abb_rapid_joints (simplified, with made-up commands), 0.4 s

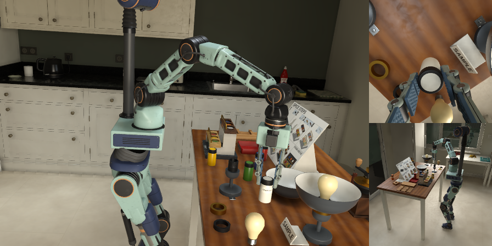R joints 54 48 13 65 -10 67 -108, 459 -457 164, 1 -1 -100, 92 -39 1, 38. Torso joints 411. Base. Camera 144 -1405 624, 3 96 -29, 100 -2 6
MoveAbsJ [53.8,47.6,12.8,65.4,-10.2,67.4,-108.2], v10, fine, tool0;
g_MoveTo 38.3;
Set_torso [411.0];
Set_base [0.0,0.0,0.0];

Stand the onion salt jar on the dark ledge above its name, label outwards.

MoveAbsJ [47.6,32.3,11.0,82.1,-6.3,66.0,-87.0], v300, fine, tool0;
g_MoveTo 29.5;
Set_base [0.1,0.2,0.0];
